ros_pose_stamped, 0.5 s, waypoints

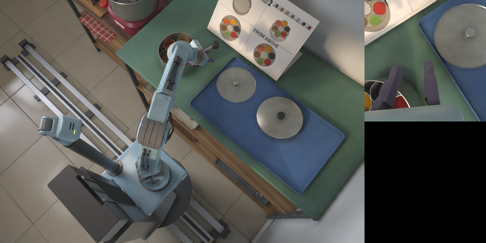R 564 86 108, 64 -27 -72, -36 -93 2, 38. Base. Camera 54 -316 1166, 20 27 -94, 69 -73 -6
pose: {position: {x: 0.5637, y: 0.0857, z: 0.1080}, orientation: {x: 0.912, y: -0.168, z: 0.366, w: 0.080}}
gripper: {position: 0.0381}
base: {forward: 0.0000, left: 0.0000, turn_left: 0.000}

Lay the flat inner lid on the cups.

pose: {position: {x: 0.5681, y: -0.0267, z: 0.0898}, orientation: {x: 0.881, y: -0.195, z: 0.419, w: 0.097}}
gripper: {position: 0.0380}
base: {forward: 0.0000, left: 0.0002, turn_left: 0.000}
